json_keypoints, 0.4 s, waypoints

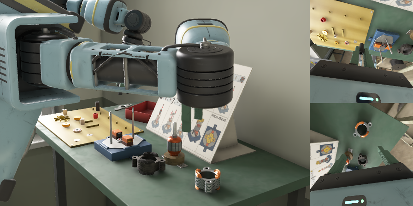R 414 -320 161, 0 0 -100, -87 -50 0, 94. L 476 85 170, -30 5 -95, -14 -99 0, 14. Base. Camera -297 -1055 500, 60 75 -28, 78 -63 0
{"right": {"points": [414.2, -319.5, 280.6, 463.9, -291.1, 160.6, 364.8, -348.0, 160.5]}, "left": {"points": [512.8, 79.9, 283.9, 474.0, 68.6, 169.7, 478.6, 102.0, 169.8]}, "base": [0.0, 0.0, 0.000]}

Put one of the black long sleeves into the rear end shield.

{"right": {"points": [414.3, -319.3, 280.1, 464.0, -290.9, 160.2, 364.9, -347.7, 160.1]}, "left": {"points": [474.5, -43.7, 284.7, 436.4, -54.7, 170.5, 439.1, -25.4, 170.5]}, "base": [-0.1, -0.1, 0.000]}
